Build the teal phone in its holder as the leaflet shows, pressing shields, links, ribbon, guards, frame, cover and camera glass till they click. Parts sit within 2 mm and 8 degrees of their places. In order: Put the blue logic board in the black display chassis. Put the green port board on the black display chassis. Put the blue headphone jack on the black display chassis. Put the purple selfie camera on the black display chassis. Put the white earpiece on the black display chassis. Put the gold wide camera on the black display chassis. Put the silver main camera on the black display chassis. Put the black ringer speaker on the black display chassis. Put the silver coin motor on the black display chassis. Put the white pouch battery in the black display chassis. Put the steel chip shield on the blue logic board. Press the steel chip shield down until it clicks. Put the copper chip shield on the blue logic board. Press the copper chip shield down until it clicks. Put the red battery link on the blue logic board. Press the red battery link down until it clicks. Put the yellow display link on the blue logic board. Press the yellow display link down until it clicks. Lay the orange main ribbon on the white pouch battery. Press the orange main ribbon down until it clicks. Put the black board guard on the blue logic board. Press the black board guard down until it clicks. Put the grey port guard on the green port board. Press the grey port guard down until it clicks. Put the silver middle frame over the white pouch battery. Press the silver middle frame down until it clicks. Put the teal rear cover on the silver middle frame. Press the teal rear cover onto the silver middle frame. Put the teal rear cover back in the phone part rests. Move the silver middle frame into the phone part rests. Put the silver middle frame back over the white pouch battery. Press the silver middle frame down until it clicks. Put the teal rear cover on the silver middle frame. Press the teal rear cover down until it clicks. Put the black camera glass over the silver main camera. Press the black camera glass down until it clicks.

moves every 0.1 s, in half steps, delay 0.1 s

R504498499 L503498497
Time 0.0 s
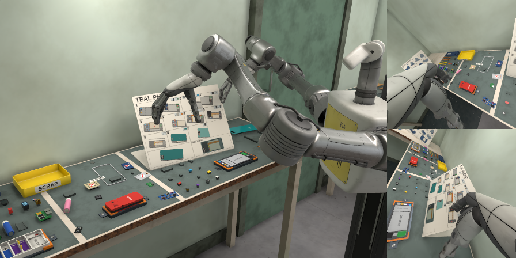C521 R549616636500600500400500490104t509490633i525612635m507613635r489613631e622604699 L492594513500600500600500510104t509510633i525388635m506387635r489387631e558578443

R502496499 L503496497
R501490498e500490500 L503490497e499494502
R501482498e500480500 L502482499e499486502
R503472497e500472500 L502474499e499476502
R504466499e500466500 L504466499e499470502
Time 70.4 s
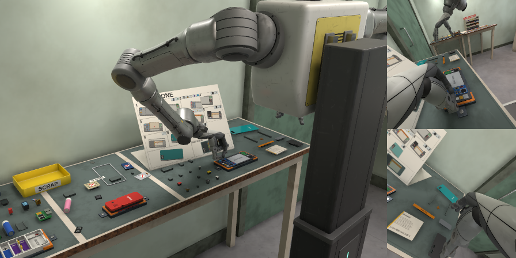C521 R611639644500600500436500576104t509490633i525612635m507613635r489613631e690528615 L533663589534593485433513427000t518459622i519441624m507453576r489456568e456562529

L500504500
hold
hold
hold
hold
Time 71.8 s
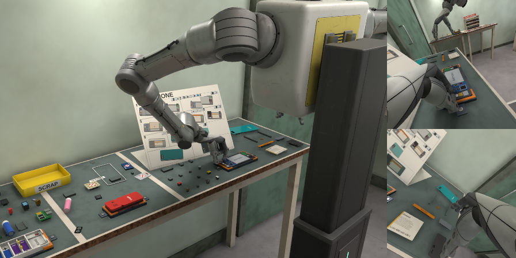C521 R611639644500600500436500576104t509490633i525612635m507613635r489613631e690528615 L533668589534593485433513427000t518459622i519441624m507453576r489456568e458566530

L498500499511498509500
L502500493522498518500
L501500489523498520500
L499500490518498518500
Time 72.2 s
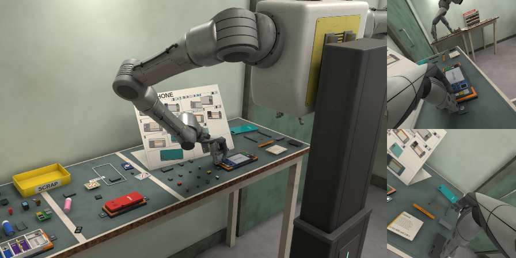C521 R611639644500600500436500576104t509490633i525612635m507613635r489613631e690528615 L532668589523597497432514428000t518459622i519441624m507453576r489456568e456571522

L501500496506498519500
L504502499496498522500t500498500
L504502501492500523500t500499500
L504502499491500519500t500498500
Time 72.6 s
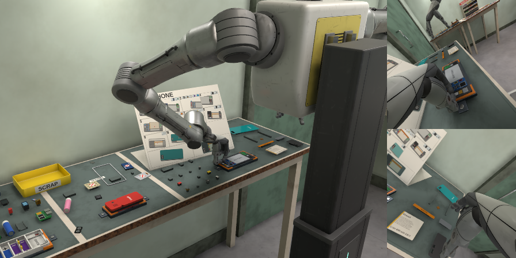C521 R611640644500600500436500576104t509490633i525612635m507613635r489613631e690528615 L532668589510599497431505427000t518459622i519441623m507453576r489456568e457569525

Le514474538
Lt500498499
Lt500499500i500501500
Lt500501500i500499500
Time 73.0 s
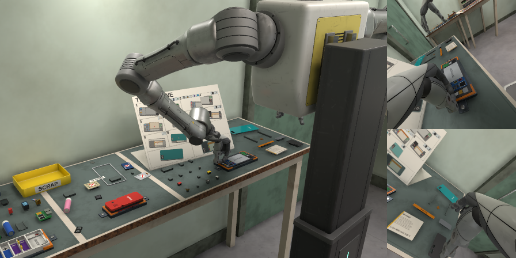C521 R611640644500600500436500576104t509490633i525612635m507613635r489613631e690528615 L532668589506600495431500427000t518459622i519441623m507453576r489456568e458565529

hold
Lt500502500i500498500
hold
Lt499505500i499496500
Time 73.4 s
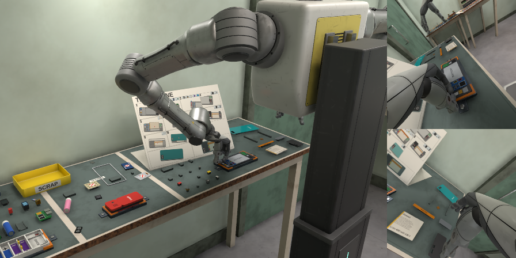C521 R611640644500600500436500576104t509490633i525612635m507613635r489613631e690528615 L532668589506600494431500427000t518460622i520440623m507453576r489456568e458565529

Lt499506500i499494501
Lt499506500
Li499495502
Lt500503501i499495502
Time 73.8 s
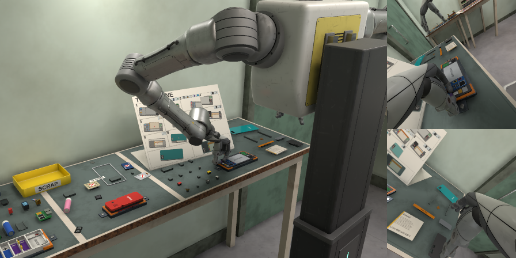C521 R611639644500600500436500576104t509490633i525612635m507613635r489613631e690528615 L532668589506600494431500427004t517466622i519437622m507453576r489456568e458565529

L501492498501500502500t500499501
L501484498503500503500
L498472501504500505500t500498500
L495466504506500505500i500501500m500500502r500500502
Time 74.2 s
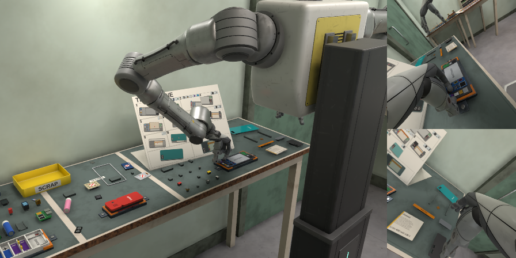C521 R611640644500600500436500576104t509490633i525612635m507613635r489613631e690528615 L532666589504600496431500427006t517465623i518433624m507453576r489456568e457563529

L492464507506500505500i500502500r500500503
L490470507506500505500t500499500m500500502
L492478507m500500502r500500502
L497486503502500501500
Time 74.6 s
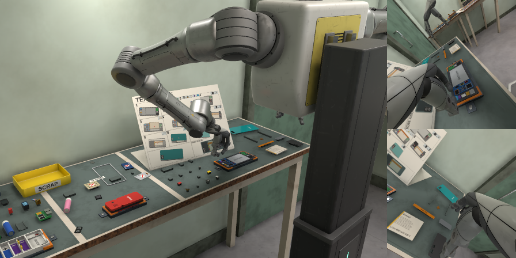C521 R611639644500600500436500576104t509490633i525612635m507613635r489613631e690528615 L530659591501600500431500427004t517464623i518434624m507453578r489456571e455559530

hold
Lm499499501
hold
L499498498
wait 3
L497500478500502500500t500501500
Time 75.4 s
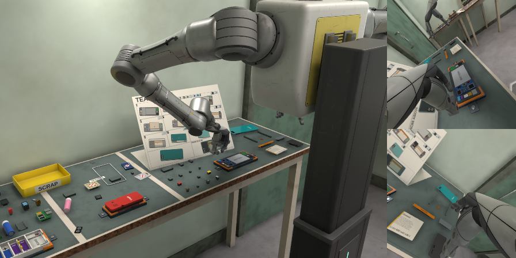C521 R611640644500600500436500576104t509490633i525612635m507613635r489613631e690528615 L530659592500600500431500427004t517464623i518434624m506453580r489456571e455559530

L493500458500504500500
L486500435500508500500
L484500419500510500500
L483502409500510500500
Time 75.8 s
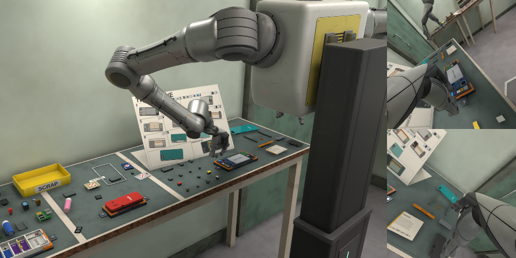C521 R611639644500600500436500576104t509490633i525612635m507613635r489613631e690528615 L528659580500600500428500431005t517465623i518434624m506453580r489456571e450559522

L485504410500510500500
L489502430500508500500
L491502450
L496500472498504501500
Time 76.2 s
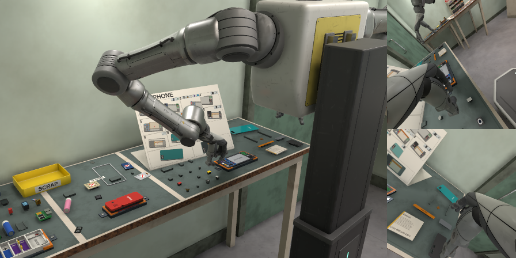C521 R611639644500600500436500576104t509490633i525612635m507613635r489613631e690528615 L525660566500600501425500434005t517465623i518434624m506453580r489456571e445560511

L497500482
L499498490
hold
hold
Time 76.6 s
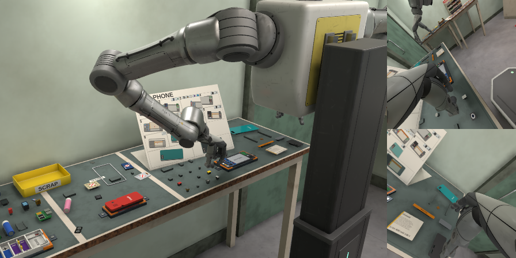C521 R611640644500600500436500576104t509490633i525612635m507613635r489613631e690528615 L525660564500600500424500435005t517465623i518434624m506453580r489456571e444560510

L499500496
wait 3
L503508491
L508518485502502499500
L511530480
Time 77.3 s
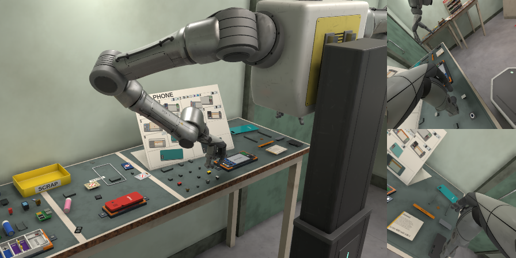C521 R611640644500600500436500576104t509490633i525612635m507613635r489613631e690528615 L525661563500600500424500435005t517465623i518434624m506453580r489456571e444562509

L511536482502502499500
L509534487
L504522493
L499512498
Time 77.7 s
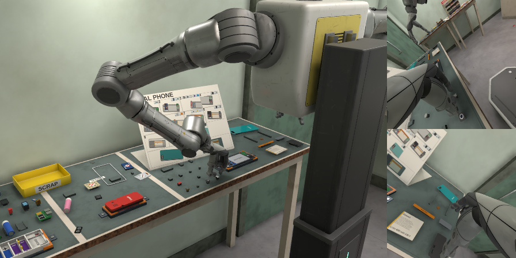C521 R611639644500600500436500576104t509490633i525612635m507613635r489613631e690528615 L527668560500600500423501436005t517465623i518434624m506453580r489456571e446568506

L499506498
hold
hold
hold
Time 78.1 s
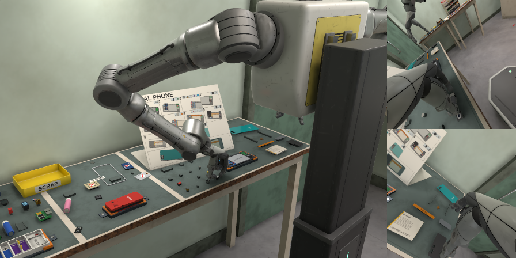C521 R611639644500600500436500576104t509490633i525612635m507613635r489613631e690528615 L527669560500600500423501436005t517465623i518434624m506453580r489456571e447569506

Lt501496500i501504500
Lt501495500i501506500
Lt501495500
Lt501495500i500506500
Lt501495500i500506500
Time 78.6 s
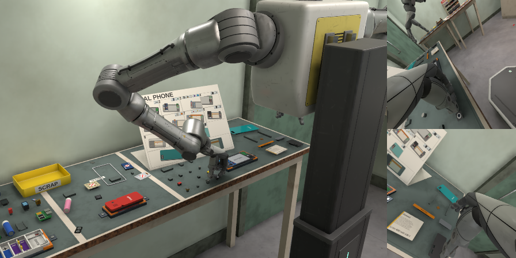C521 R611640644500600500436500576104t509490633i525612635m507613635r489613631e690528615 L527669560500600500423501436000t518459623i519440624m506453580r489456571e447569506

Lt500498500i500505499
L501498496t500498499i500502498m500500499r500500499
L499496496m500500498r500500498
L499492498t500497498m500500497r500500497
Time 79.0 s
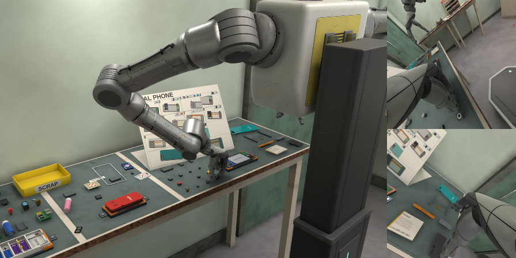C521 R611640644500600500436500576104t509490633i525612635m507613635r489613631e690528615 L527669560500600500423501436000t518459623i519441624m506453579r489456570e446569506

L499484498
L501478498499500498500
L502472499498500494500
L502474512497498490500
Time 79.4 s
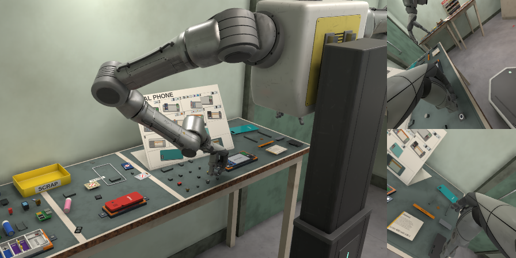C521 R611639644500600500436500576104t509490633i525612635m507613635r489613631e690528615 L527665560502600500423501436000t518459622i519441624m507453577r489456568e445566506

L506480534496494487500
L513488555495492483500
L517494570494490481500
L520496580494488479500
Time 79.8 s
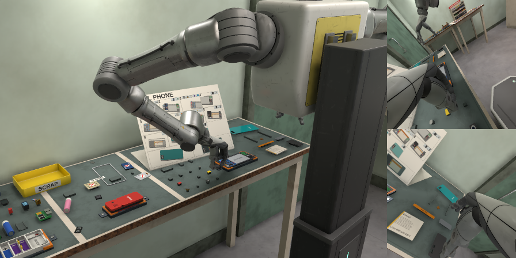C521 R611639644500600500436500576104t509490633i525612635m507613635r489613631e690528615 L530662570513599496427507432000t518459622i519441624m507453577r489457568e447565512

L518500580491486478500
L515500571494488481500
L511500551496490487500
L507502529498494492500
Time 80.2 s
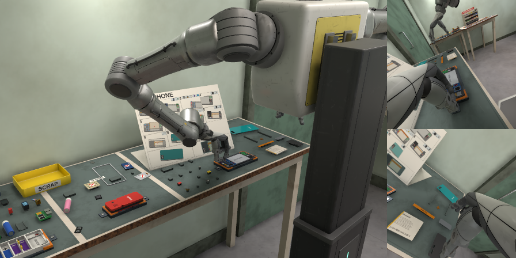C521 R611640644500600500436500576104t509490633i525612635m507613635r489613631e690528615 L534662585527596492434512426000t518459622i519441624m507453577r489457568e453566521

L504504513498496494500
L501504504
L500504500
L499502498
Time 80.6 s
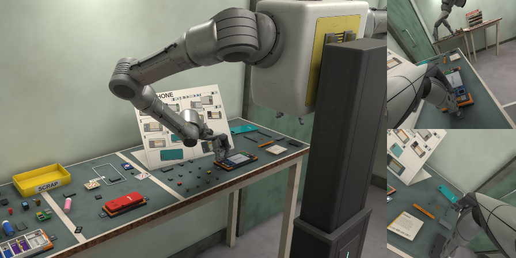C521 R611639644500600500436500576104t509490633i525612635m507613635r489613631e690528615 L534663587529595492435513425000t518459622i519441624m507453577r489457568e454567523

hold
hold
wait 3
L501506498
L502512499
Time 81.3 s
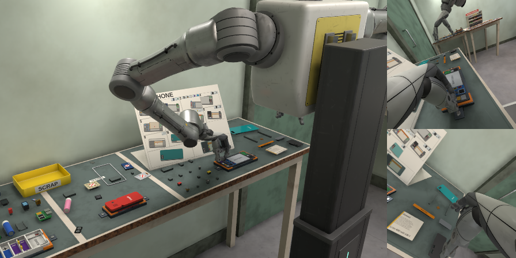C521 R611639644500600500436500576104t509490633i525612635m507613635r489613631e690528615 L534664587529595492435513425000t518459622i519441624m507453577r489457568e455568522

L502514499498502501500
L499512498
L499510498
L499506496
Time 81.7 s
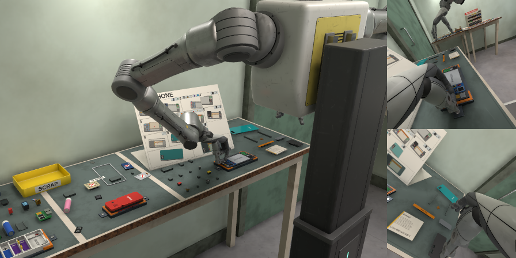C521 R611640644500600500436500576104t509490633i525612635m507613635r489613631e690528615 L535667587529595491435512425000t518459622i519441624m507453577r489457568e456569524

L498502499
L496500501503500503500
L499500498514498510500
L502500493522498518500
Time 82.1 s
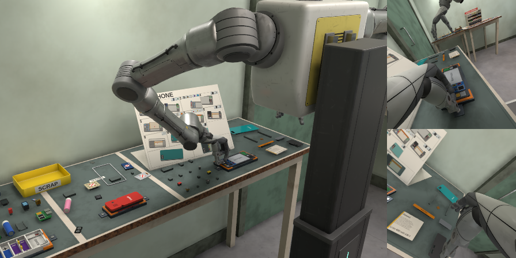C521 R611640644500600500436500576104t509490633i525612635m507613635r489613631e690528615 L534668588526596494435513426000t518459622i519441624m507453577r489457568e456571522

L501500489523498520500
L499500490518498518500
L501502496506498519500e504504505
L504502499496498522500
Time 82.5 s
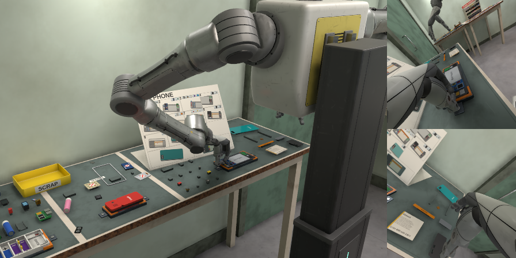C521 R611639644500600500436500576104t509490633i525612635m507613635r489613631e690528615 L534668587513599506434513426000t518458622i519440624m507453577r489457568e456577515

L504502501492500521500t499498500m500500499r500499499
L504502501491500519500
L501504498
Lt499498499i500501500
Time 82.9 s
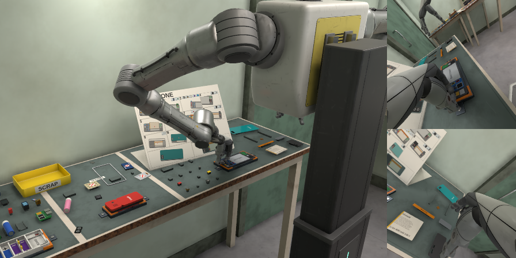C521 R611640644500600500436500576104t509490633i525612635m507613635r489613631e690528615 L534668588500600501433501426000t518459623i519441623m507453576r489456567e457571524

Lt500499500
L499504496t500500499i500499500
Lt500501500
Li500498500
